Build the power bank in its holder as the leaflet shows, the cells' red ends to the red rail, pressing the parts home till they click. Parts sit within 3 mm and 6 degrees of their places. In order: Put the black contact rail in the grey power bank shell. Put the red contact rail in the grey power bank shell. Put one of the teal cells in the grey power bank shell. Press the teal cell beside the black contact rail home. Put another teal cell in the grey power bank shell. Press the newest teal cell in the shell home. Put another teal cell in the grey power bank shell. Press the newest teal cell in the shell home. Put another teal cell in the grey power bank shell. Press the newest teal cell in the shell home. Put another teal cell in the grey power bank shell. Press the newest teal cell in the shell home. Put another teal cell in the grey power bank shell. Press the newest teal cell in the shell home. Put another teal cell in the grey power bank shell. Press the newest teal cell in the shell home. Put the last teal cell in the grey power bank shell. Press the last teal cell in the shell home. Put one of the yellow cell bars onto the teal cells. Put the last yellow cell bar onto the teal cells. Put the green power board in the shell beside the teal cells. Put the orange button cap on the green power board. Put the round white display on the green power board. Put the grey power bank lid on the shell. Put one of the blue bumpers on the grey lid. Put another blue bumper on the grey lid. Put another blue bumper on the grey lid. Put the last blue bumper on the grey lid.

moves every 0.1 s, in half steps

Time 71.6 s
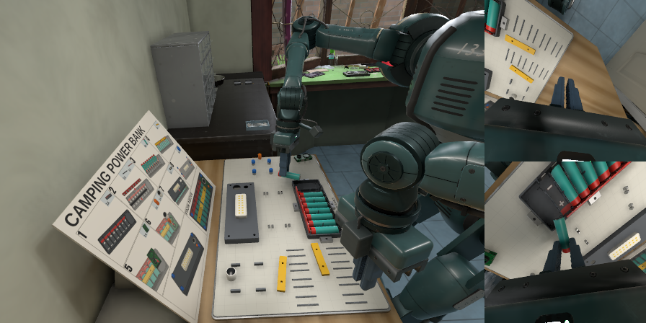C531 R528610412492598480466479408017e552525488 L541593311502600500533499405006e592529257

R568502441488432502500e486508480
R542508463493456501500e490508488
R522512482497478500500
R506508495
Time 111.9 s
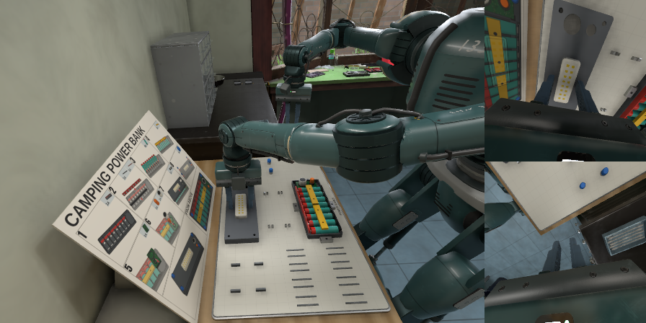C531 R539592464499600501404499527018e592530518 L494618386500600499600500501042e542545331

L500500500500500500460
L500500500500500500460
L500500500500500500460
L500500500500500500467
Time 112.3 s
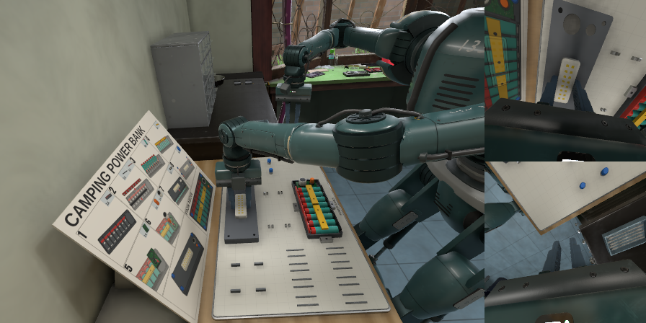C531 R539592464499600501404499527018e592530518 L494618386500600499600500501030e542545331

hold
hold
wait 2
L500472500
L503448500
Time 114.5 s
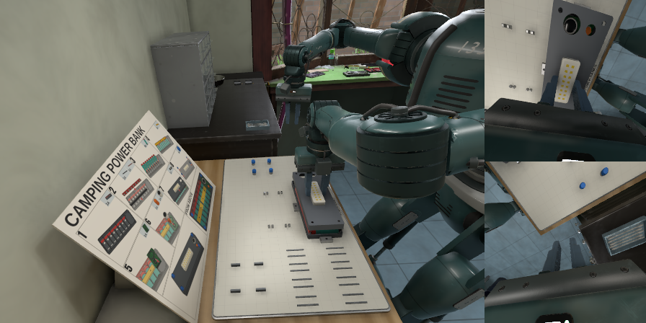C531 R539592464499600501404499527018e592530518 L544611387500600499600500500029e542538315

L499506498500498500500
L499514498
L499520498
L500518500
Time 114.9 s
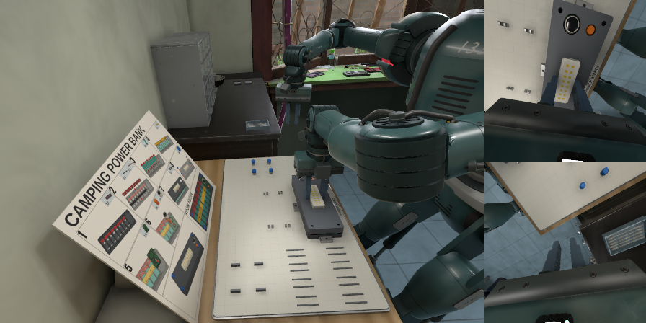C531 R539592464499600501404499527018e592530518 L543614387501600499600499501029e542540315

L500512500
hold
hold
L499516498
L499528498
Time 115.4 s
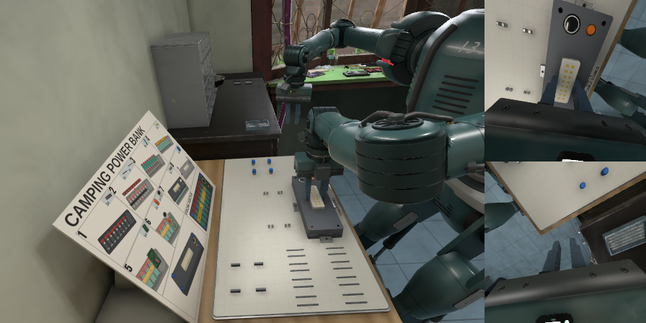C531 R540592464499600501404499527018e592530518 L543615387500600499600500501029e542540315

L499528498
L499524498
L499512498
L499498498
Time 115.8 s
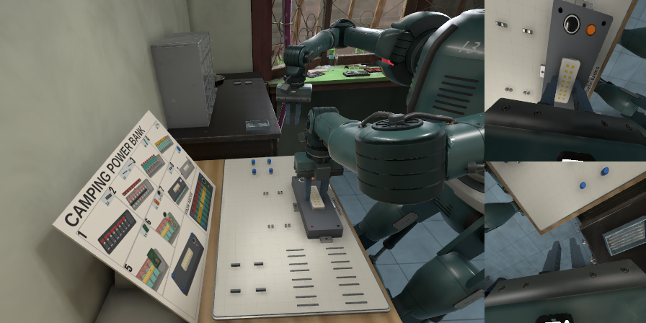C531 R540592464499600501404499527018e592530518 L544615387501600499600499501029e542541315

L499496498
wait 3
L500498500500500500510
L500500500500500500508
hold
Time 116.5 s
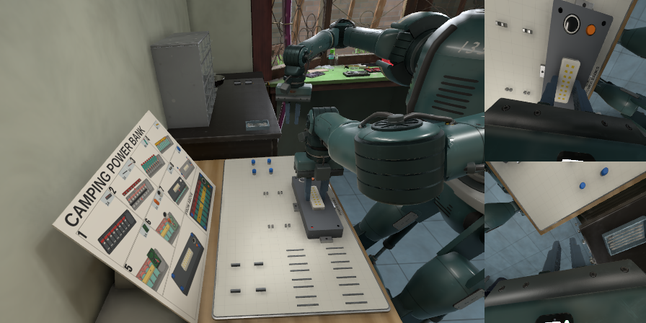C531 R539592464499600501404499527018e592530518 L544615387501600499600499501029e542541315

hold
hold
hold
hold
R497500497500500500505 L500498500
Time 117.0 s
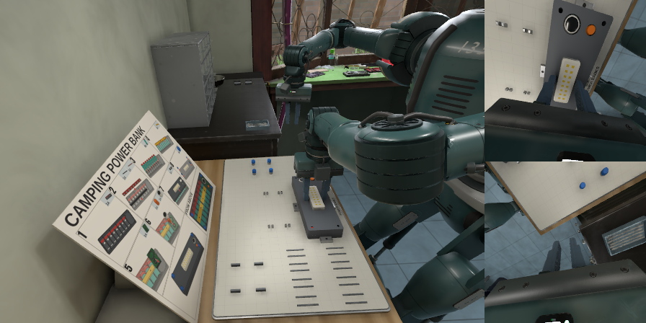C531 R539592464499600501404499527018e592530518 L543615387501600499600499501037e542541315

R489500483 L500482500
R475500463 L500462497
R454502434 L500444482
R437510407e392480444 L498432460
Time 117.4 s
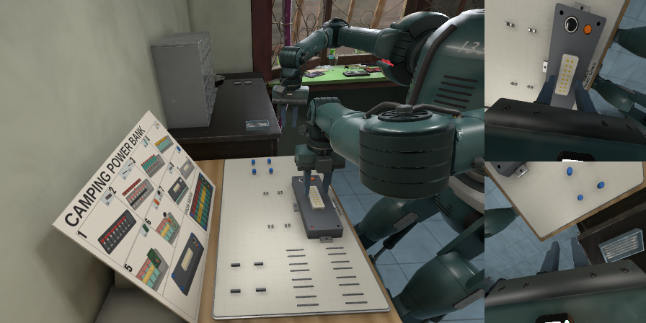C531 R534592457499600501404499527023e582529514 L544608386501600499600499501037e543537312

R428532393 L496428426
R428554396500502500500 L496434397
R444578416 L498456380
R464586444 L497478373
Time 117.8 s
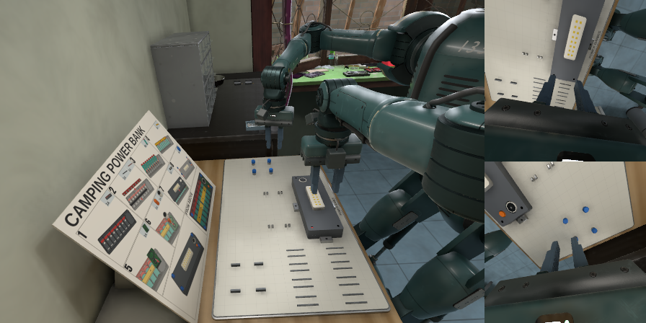C531 R520602436500600501404500528023e559530497 L543594366501600500600499501037e551529292

R483572473 L497492370
R494546492 L497500370e591496397
R498524501 L496502369
L496500372
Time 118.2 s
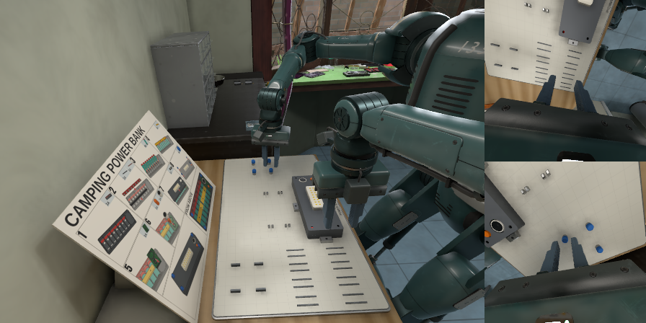C531 R517614432500600501404499528023e555536492 L542593338501600500600499501037e571529269

L497500376
L497502386
R500500500 L497502414
L497500446
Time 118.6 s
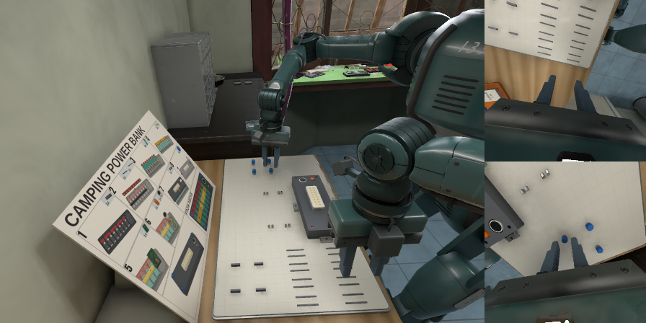C531 R517614432499600501404499528023e555536493 L542593314501600500600499501037e590531258

L497500474500500500500
hold
hold
hold
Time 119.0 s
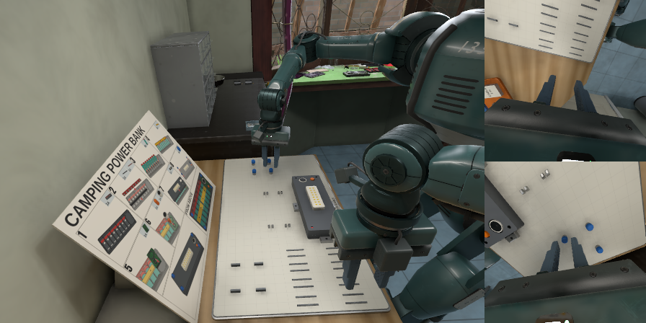C531 R517614432499600501404499528023e555536493 L541593311501600501600499501037e593531257

R502508499
R503518500500502500500
R503522500
R500518500
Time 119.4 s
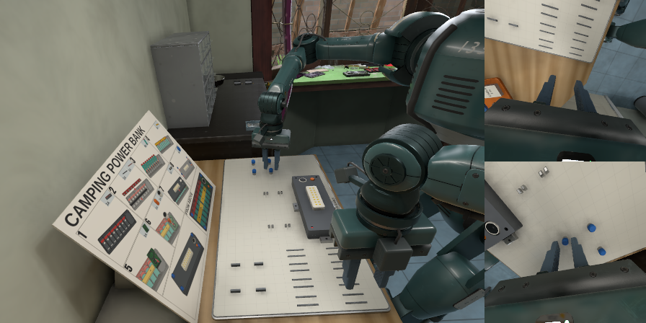C531 R518617432499600501404499529023e555537492 L541593311501600500600499501037e593531257

R500510500
hold
R500500500
R500500500500500500477
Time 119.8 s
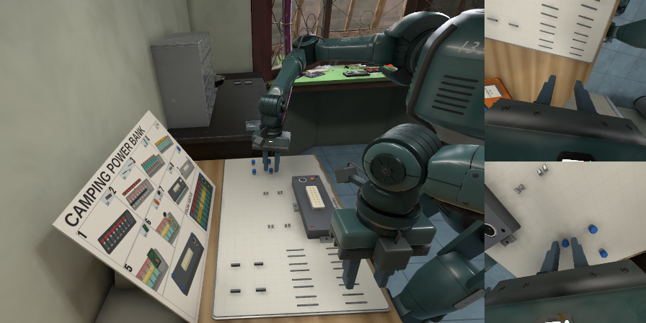C531 R518618432499600501404499529023e555538492 L541593311501600500600499501037e593531257

hold
hold
hold
hold
hold
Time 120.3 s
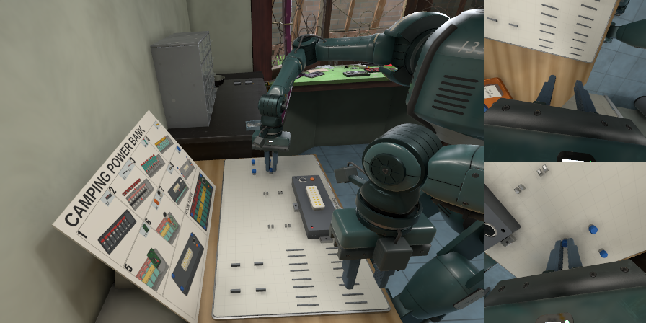C531 R518618432499600501404499529010e555538492 L541593311501600500600499501037e593531257

R500482500
R502462499
R511450486
R529454469500498500500e493474495
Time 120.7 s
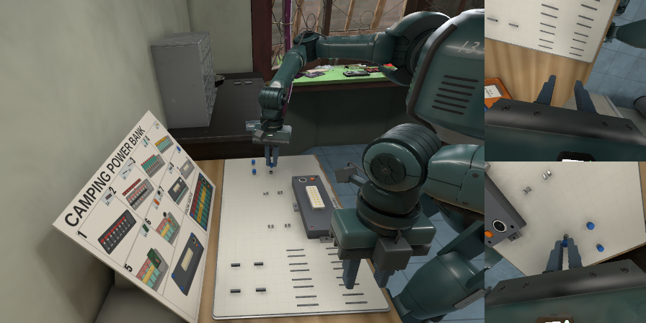C531 R519611431499600501404499529011e555535493 L541593311501600500600499501037e593531257

R551466443e484478477
R567482424500496500500
R562496431
R546504449499498498500
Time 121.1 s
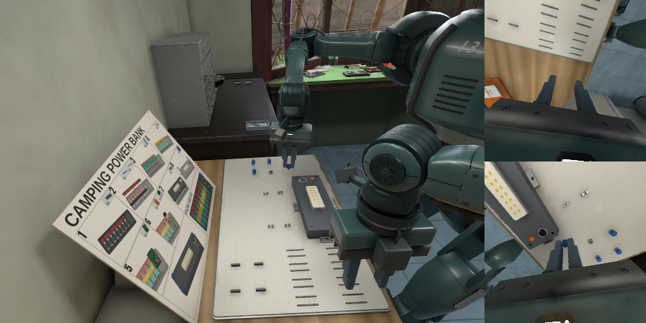C531 R529607419498600501404498526011e551533487 L541593311501600500600499501037e593531257

R527516473
R511522488
R500516497
hold
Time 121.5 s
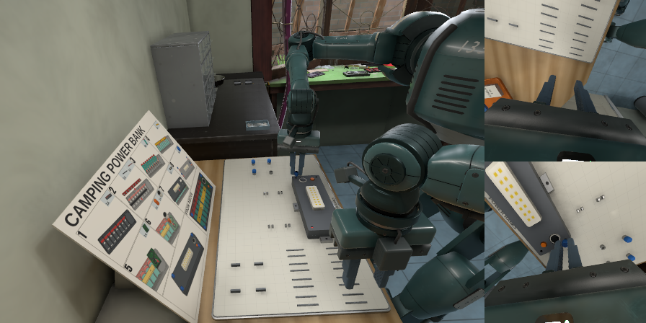C531 R534610414499600501403499526011e549535484 L541593311501600500600499501037e593531257

hold
hold
R501506502
R501514502
R500516500
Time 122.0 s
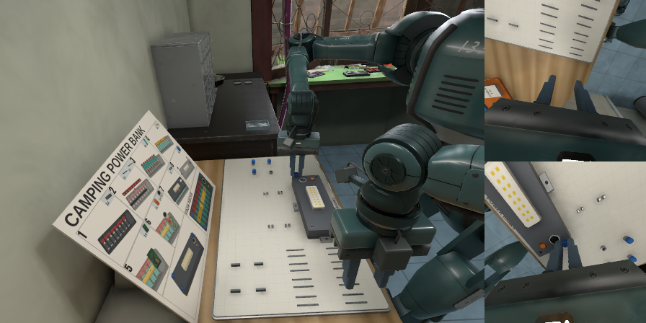C531 R534612414499600501403499526011e549536484 L541593311501600500600499501037e593531257

R500512500
R500508500
hold
hold
R501514502
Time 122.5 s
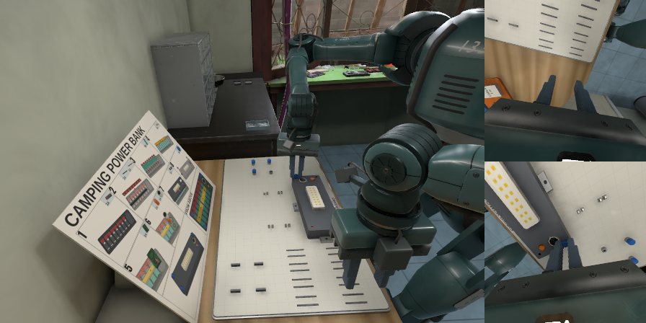C531 R534613414499600501403499526011e549536484 L542593311501600500600499501037e593531257

R501520502
R501522502
R501518502
R501508502
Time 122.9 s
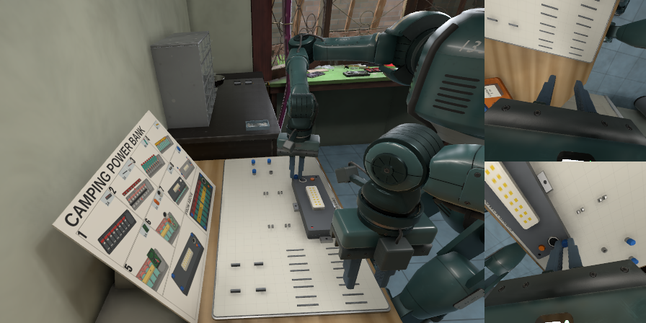C531 R534613414499600501403498526011e549537484 L542593311501600501600499501037e593531257

R501498502
R501496502
hold
hold
hold
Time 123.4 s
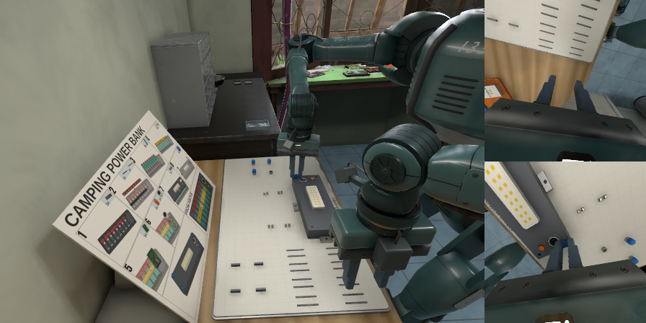C531 R534613414499600501403498526011e549536484 L541593311501600500600499501037e593531257

R500500500500500500510
R500500500500500500508
R500502500
R500500500
